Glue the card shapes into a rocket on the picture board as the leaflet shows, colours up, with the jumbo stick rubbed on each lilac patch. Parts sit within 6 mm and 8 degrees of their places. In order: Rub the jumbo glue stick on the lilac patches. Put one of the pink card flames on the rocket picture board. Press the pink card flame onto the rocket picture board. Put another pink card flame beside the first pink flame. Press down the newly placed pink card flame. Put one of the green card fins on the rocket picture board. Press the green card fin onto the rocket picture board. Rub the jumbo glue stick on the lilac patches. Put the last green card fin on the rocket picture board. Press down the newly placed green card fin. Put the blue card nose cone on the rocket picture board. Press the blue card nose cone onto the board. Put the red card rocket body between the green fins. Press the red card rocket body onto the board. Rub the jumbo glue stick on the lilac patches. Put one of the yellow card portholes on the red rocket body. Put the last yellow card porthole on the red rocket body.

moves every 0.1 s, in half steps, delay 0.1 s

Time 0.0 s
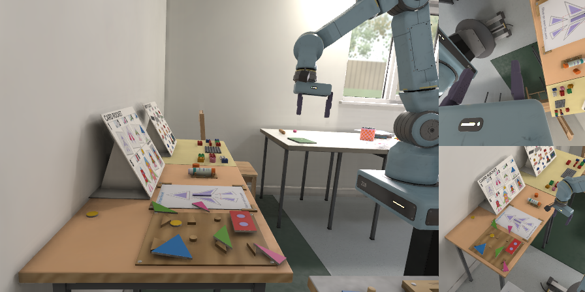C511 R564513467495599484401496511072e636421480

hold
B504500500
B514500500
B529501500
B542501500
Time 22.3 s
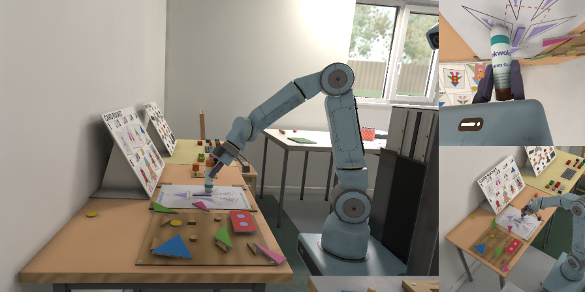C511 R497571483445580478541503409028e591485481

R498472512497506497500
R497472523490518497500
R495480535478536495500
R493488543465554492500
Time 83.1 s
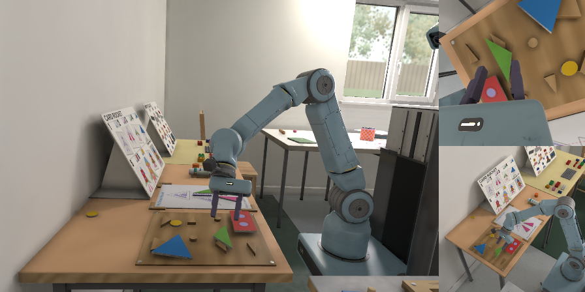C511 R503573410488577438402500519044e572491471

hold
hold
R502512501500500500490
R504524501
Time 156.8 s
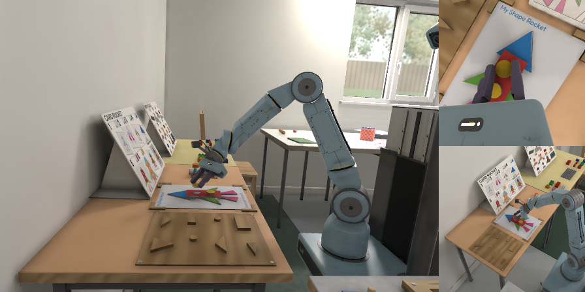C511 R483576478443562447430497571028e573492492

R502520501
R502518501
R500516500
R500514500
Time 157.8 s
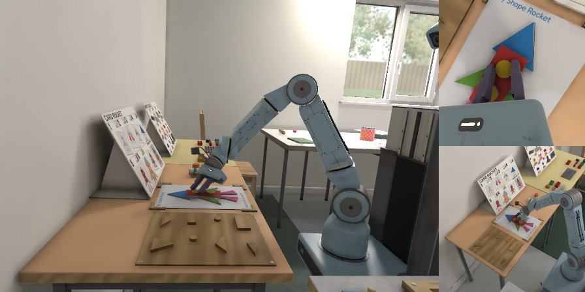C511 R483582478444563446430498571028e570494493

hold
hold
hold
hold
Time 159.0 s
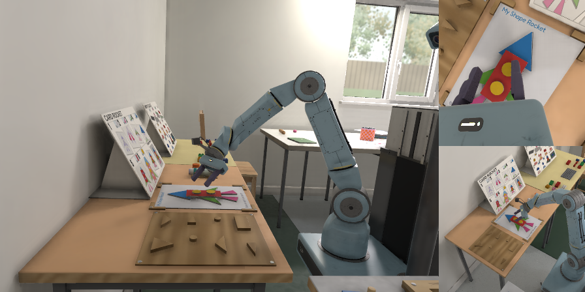C511 R484571478444564447430499571055e575491490

R554396497
R569410497
R577438497
R567470497
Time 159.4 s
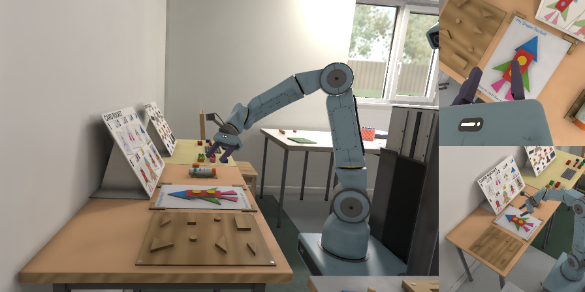C511 R496551478444564447430498571055e593484484

R548496498
R527510498
hold
hold
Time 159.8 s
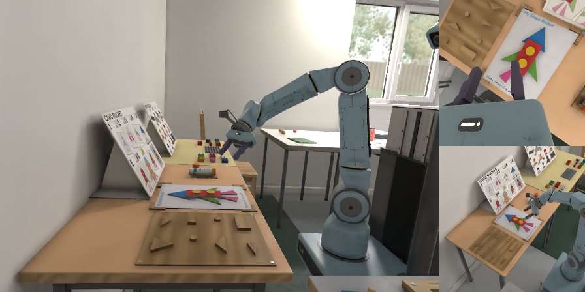C511 R505549477444564447430498571055e603482480

hold
hold
hold
hold
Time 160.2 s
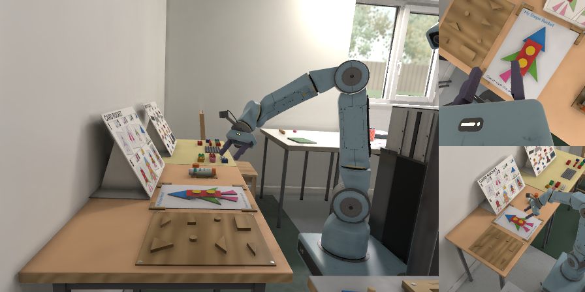C511 R505549477444564447430498571055e603482480

hold
hold
hold
hold
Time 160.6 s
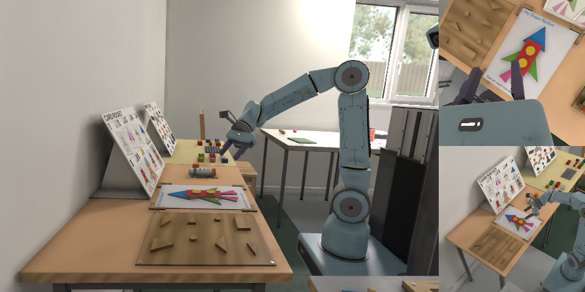C511 R505549477444564447430498571055e603482480

done
